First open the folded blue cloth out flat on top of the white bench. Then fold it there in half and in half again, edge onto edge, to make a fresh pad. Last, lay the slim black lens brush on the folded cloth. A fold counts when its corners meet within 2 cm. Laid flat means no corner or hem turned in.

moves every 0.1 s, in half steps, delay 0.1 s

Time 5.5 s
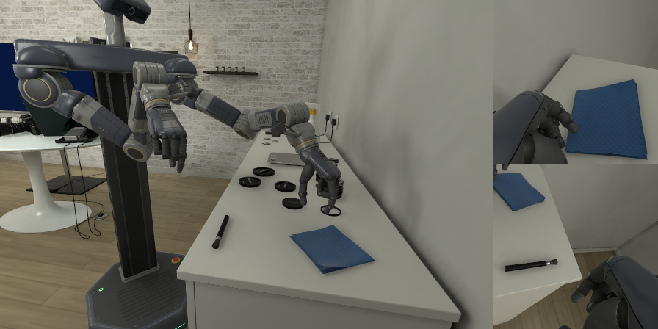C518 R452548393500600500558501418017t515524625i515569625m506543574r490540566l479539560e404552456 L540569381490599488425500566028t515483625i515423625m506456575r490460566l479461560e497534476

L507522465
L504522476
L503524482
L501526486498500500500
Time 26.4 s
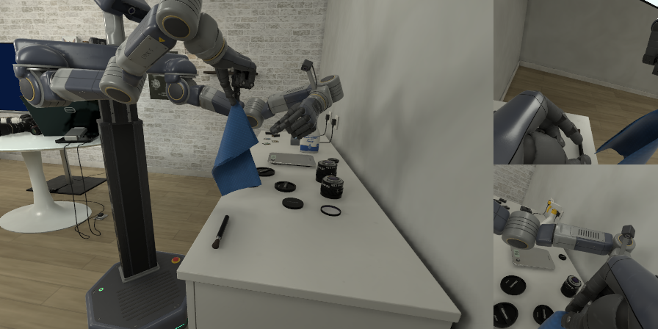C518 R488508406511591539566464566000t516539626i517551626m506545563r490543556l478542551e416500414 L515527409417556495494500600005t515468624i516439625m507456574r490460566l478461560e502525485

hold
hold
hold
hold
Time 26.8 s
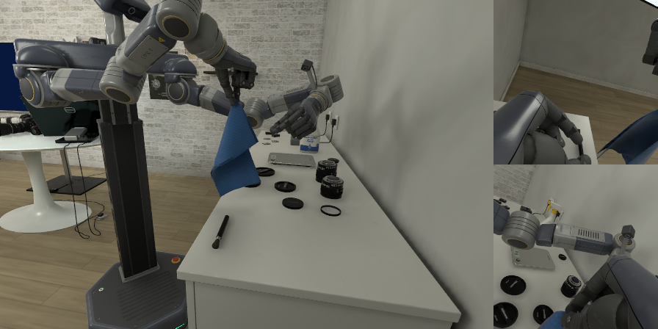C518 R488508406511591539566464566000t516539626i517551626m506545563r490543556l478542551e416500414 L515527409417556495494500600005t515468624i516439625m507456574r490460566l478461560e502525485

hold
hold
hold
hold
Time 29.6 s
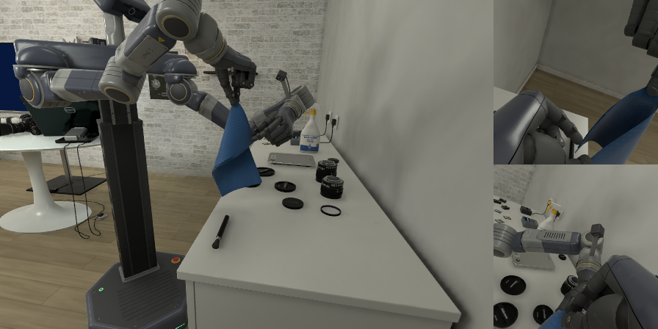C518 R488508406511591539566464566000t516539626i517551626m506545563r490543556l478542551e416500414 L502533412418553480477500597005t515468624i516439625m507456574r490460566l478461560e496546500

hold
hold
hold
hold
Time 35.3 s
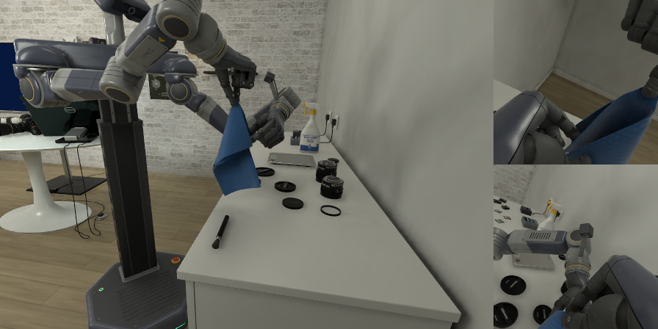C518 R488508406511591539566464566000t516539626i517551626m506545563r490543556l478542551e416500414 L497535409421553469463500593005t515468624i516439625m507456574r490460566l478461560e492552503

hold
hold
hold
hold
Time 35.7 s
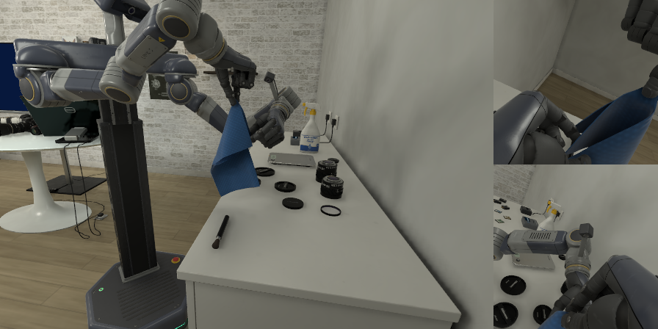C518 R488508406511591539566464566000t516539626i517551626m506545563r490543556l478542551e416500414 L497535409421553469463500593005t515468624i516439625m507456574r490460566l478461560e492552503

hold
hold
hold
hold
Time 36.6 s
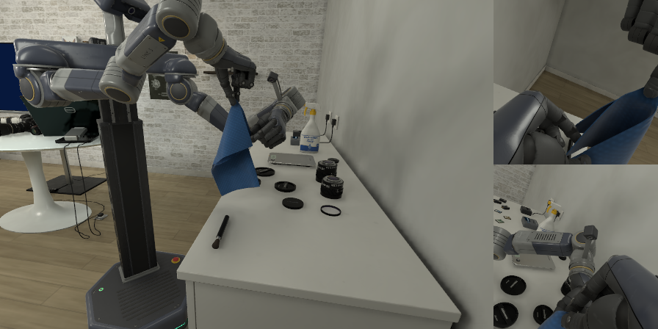C518 R488508406511591539566464566000t516539626i517551626m506545563r490543556l478542551e416500414 L497535409418553476471500596005t515468624i516439625m507456574r490460566l478461560e494549500

L503496494500530500500
L503496494498528500500
L503496493498518500500
L504496489500508500500
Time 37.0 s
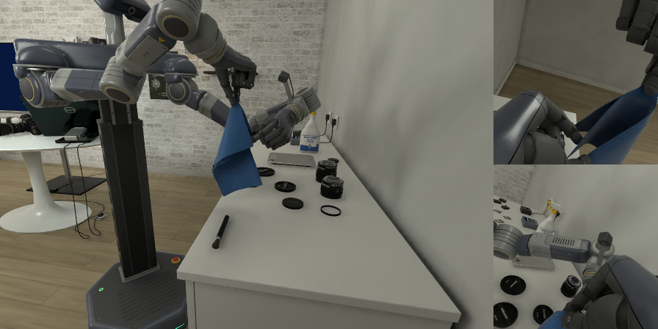C518 R488508406511591539566464566000t516539626i517551626m506545563r490543556l478542551e416500414 L499534408415553495494500600005t515468624i516439625m507456574r490460566l478461560e498541492

L501498492
hold
hold
hold
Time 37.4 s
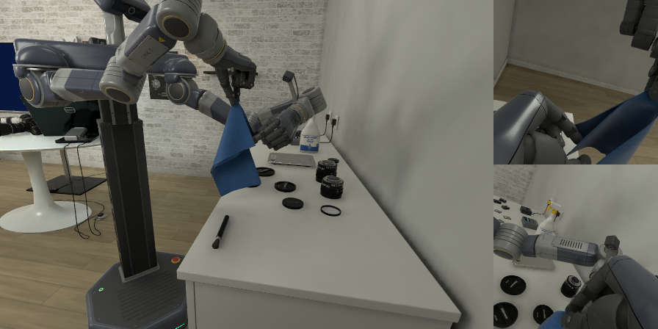C518 R488508406511591539566464566000t516539626i517551626m506545563r490543556l478542551e416500414 L500534407415553498498500600005t515468624i516439625m507456574r490460566l478461560e498538489

hold
hold
hold
hold
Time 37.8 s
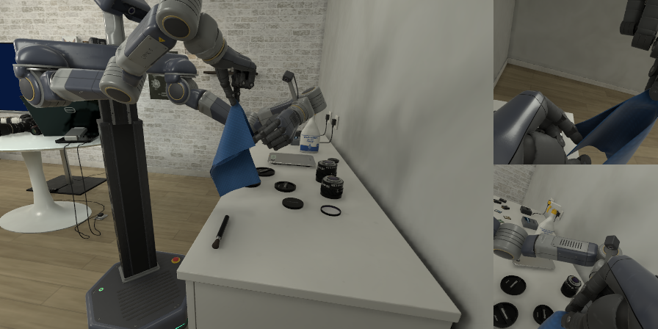C518 R488508406511591539566464566000t516539626i517551626m506545563r490543556l478542551e416500414 L500534407415553498497500600005t515468624i516439625m507456574r490460566l478461560e498539489

hold
hold
hold
hold
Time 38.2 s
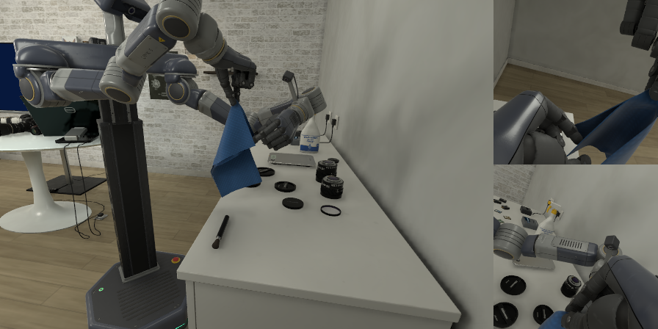C518 R488508406511591539566464566000t516539626i517551626m506545563r490543556l478542551e416500414 L500534407415553498497500600005t515468624i516439625m507456574r490460566l478461560e498539489

hold
hold
hold
L494498499500492500500t500495500i500503500
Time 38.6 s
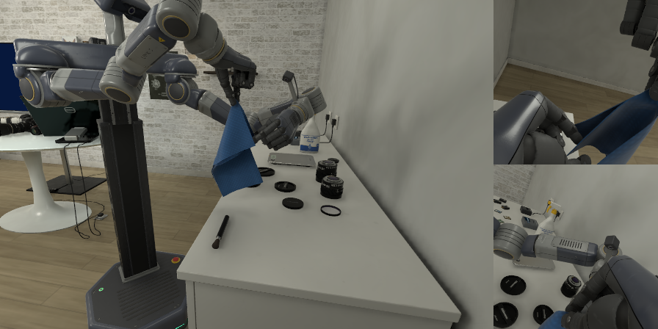C518 R488508406511591539566464566000t516539626i517551626m506545563r490543556l478542551e416500414 L500534407415553498497500600005t515468624i516439625m507456574r490460566l478461560e498539489

L492498499500482500500e497516526
L492498499500478500500t500495500i500504500
L492496499500478500500t500495500i500504500
L494498497500482500500t500496500i500504500
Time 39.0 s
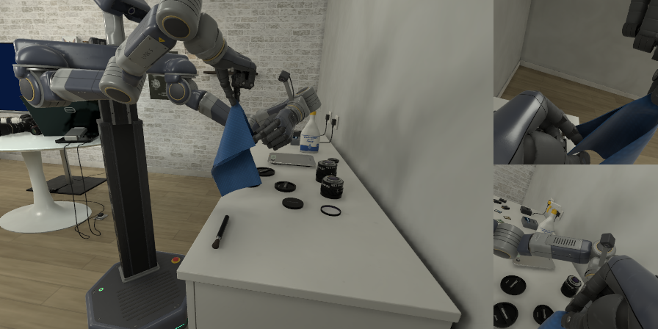C518 R488508406511591539566464566000t516539626i517551626m506545563r490543556l478542551e416500414 L499534406416553489487500599000t515464624i516442625m507456574r490460566l478461560e498542493

L494500497500488500500t500495500i500504500
Lt500495500i501504500
L496498501t500494500i501505500
Lt500494499i501506499
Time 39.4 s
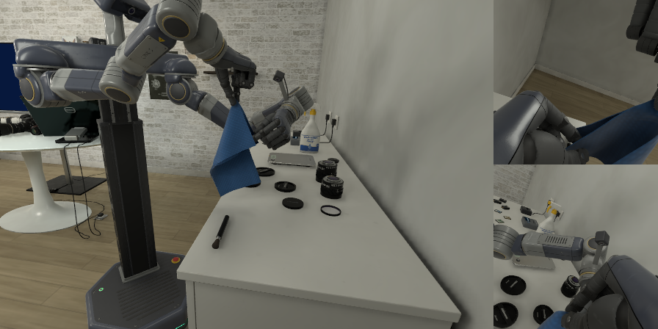C518 R488508406511591539566464566000t516539626i517551626m506545563r490543556l478542551e416500414 L499534405417553481477500597000t515460625i516445626m507456574r490460566l478461560e496545496

Lt500493499i501507498
Lt500492497i501508497l501500499
Lt501483494i502516494m500500497r500500498l501500498
Lt502474490i504525489r500500497l501500497
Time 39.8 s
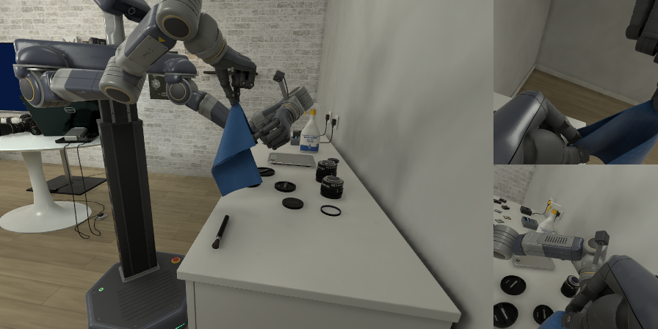C518 R488508406511591539566464566000t516539626i517551626m506545563r490543556l478542551e416500414 L499534405417553481477500597000t515459626i516445626m507456574r490460566l478461560e496545496

Lt503473489i505527488m500500497
Lm500500497r500500497l501500497
Lm500500497r500500497
Lt502473489m500500497l500500498
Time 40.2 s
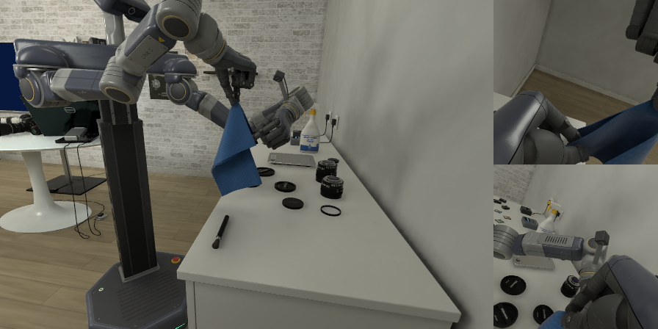C518 R488508406511591539566464566000t516539626i517551626m506545563r490543556l478542551e416500414 L499534405417553481477500597000t515459626i517446626m507456570r490460563l479461557e496545496

Lm500500497r500500497l500500498
Lm500500497l500500498
Lm500500497r500500497l500499498
Lm500500497l500499498
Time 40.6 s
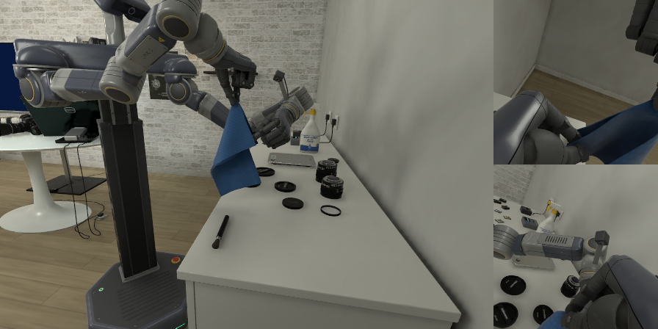C518 R488508406511591539566464566000t516539626i517551626m506545563r490543556l478542551e416500414 L499534405417553481477500597000t515459626i517446626m507456567r491460559l479461554e496545496

L500494502500498498500r499499498
L507482505499496496500m500499498l500499499
L514470511497494495500l500499499
L518462514495492495500r500499499
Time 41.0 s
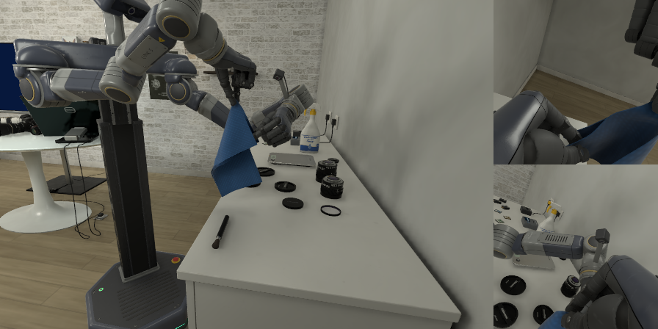C518 R488508406511591539566464566000t516539626i517551626m506545563r490543556l478542551e416500414 L500532405418554479476501597000t515459626i517446626m507456564r490459557l479459552e497544497

L520456514495490493500r500498499l500499499
L522456514496490491500
L520458514495490493500
L516464511495492495500
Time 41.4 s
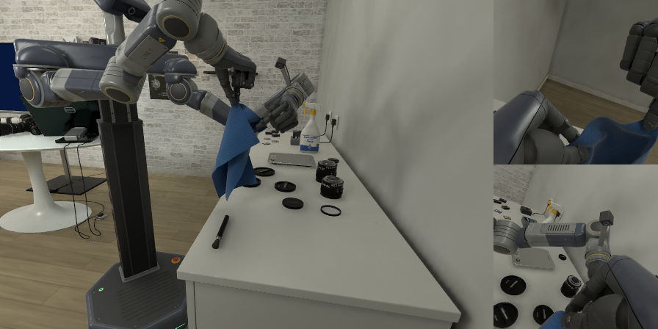C518 R488508406511591539566464566000t516539626i517551626m506545563r490543556l478542551e416500414 L505524408423557472469505595000t515459626i517446626m507455563r490458556l478458551e499541499

L511476508497494495500
L503488505
L498494502
hold
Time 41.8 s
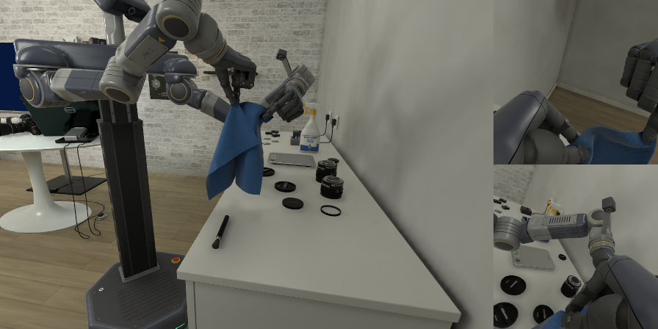C518 R488508406511591539566464566000t516539626i517551626m506545563r490543556l478542551e416500414 L508518410426559467465509593000t515459626i517446626m507455563r490458556l478458551e500539500

hold
hold
hold
hold
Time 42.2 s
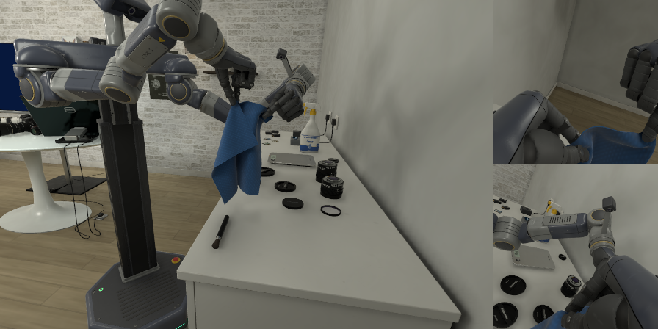C518 R488508406511591539566464566000t516539626i517551626m506545563r490543556l478542551e416500414 L508518410426559467465509593000t515459626i517446626m507455563r490458556l478458551e500538500

hold
hold
hold
hold
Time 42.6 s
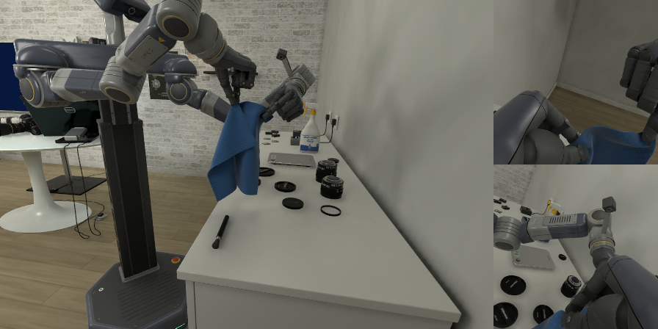C518 R488508406511591539566464566000t516539626i517551626m506545563r490543556l478542551e416500414 L508518410426559467465509593000t515459626i517446626m507455563r490458556l478458551e500538500

hold
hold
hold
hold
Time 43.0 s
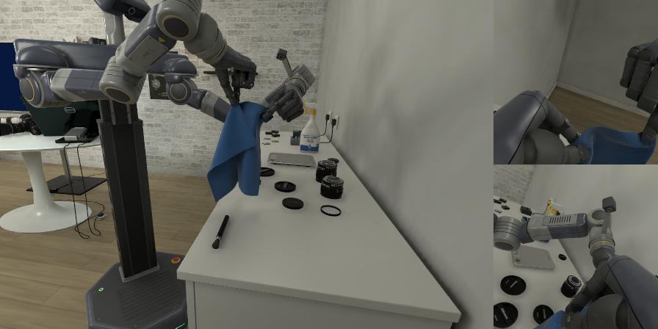C518 R488508406511591539566464566000t516539626i517551626m506545563r490543556l478542551e416500414 L508518410426559467465509593000t515459626i517446626m507455563r490458556l478458551e500539500

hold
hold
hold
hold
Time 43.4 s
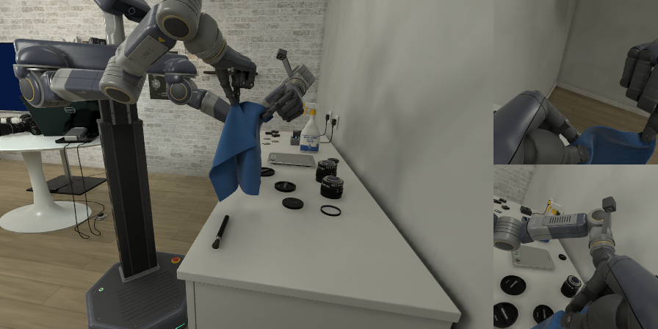C518 R488508406511591539566464566000t516539626i517551626m506545563r490543556l478542551e416500414 L508518410426559467465509593000t515459626i517446626m507455563r490458556l478458551e500539500

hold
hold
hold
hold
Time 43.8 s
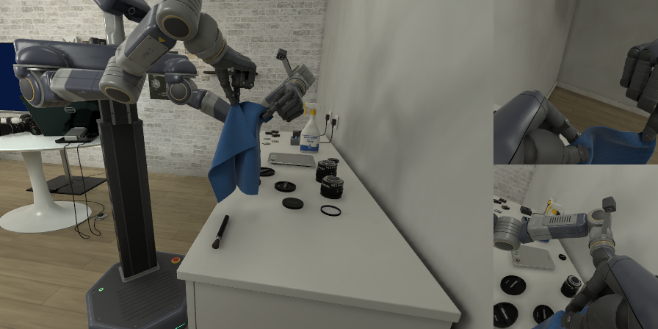C518 R488508406511591539566464566000t516539626i517551626m506545563r490543556l478542551e416500414 L508518410426559467465509593000t515459626i517446626m507455563r490458556l478458551e500539500

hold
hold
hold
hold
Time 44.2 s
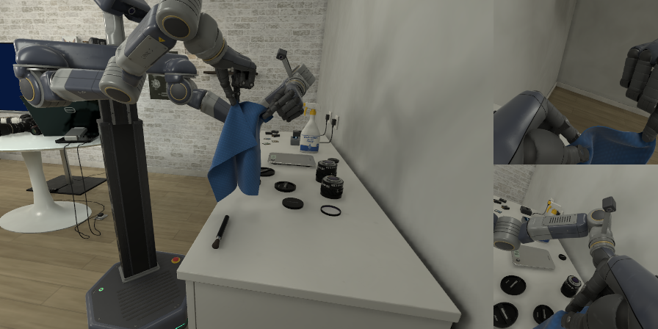C518 R488508406511591539566464566000t516539626i517551626m506545563r490543556l478542551e416500414 L508518410426559467465509593000t515459626i517446626m507455563r490458556l478458551e500539500

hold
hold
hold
Rt502524490i504480491m500500501
Rt500510495i501494497m500499505r500498503l501499503
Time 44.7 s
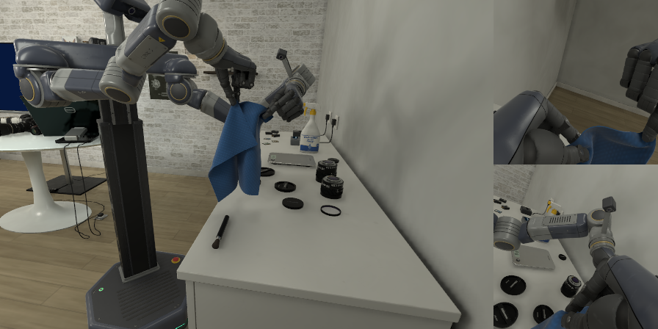C518 R488508406511591539566464566000t516539626i517551626m506545563r490543556l478542551e416500414 L508518410426559467465509593000t515459626i517446626m507455563r490458556l478458551e500539500

Rt500494498i499509500m500499509r500498507l501497505
Rt499489499i498515500m500501508r500498505l500498504
Rt500487499i499516499m500501504r500499503
Rt500491500i499510500m500500502r500500502l500500502
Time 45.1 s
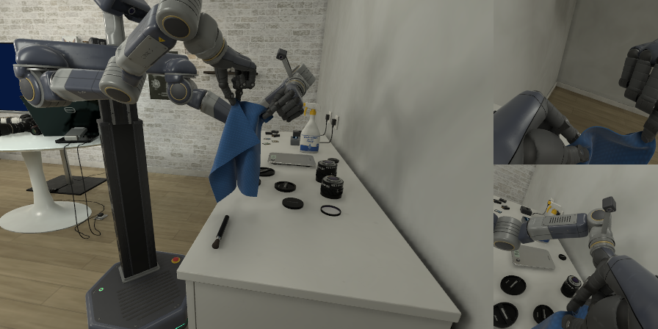C518 R488508406511591539566464566001t515535624i516558625m506544571r490541561l479539555e416500414 L508518410426559467465509593000t515459626i517446626m507455563r490458556l478458551e500539500

Rt500497500i500503500
Rr500500502
Ri500499500m500499501r500500502l500500502
Rr500500502
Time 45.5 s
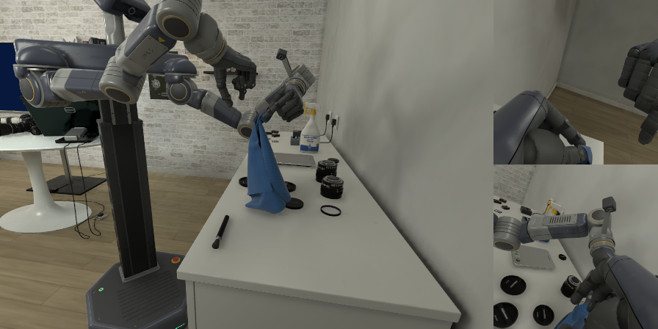C518 R488508406511591539566464566014t515527624i515567625m506544573r490540563l478539557e416500414 L508518410426559467465509593000t515459626i517446626m507455563r490458556l478458551e500539500

Rm500500501r500500502
Rl501500501
hold
hold
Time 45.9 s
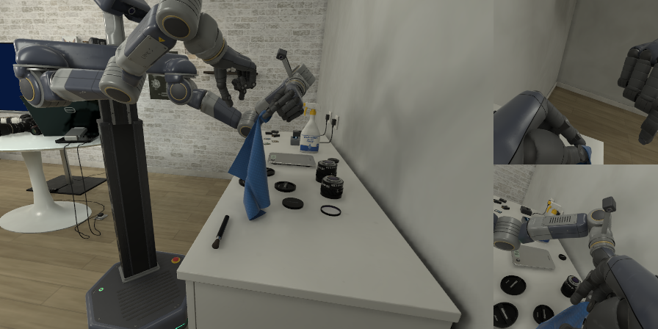C518 R488508406511591539566464566013t515527624i515567625m506544574r490540566l478539559e416500414 L508518410426559467465509593000t515459626i517446626m507455563r490458556l478458551e500539500

hold
R494498501 L498496500
R485496495508510500500e508512514 L504478501497498495500
R476496487516520501500e511526527 L512456500496496491500e512470500
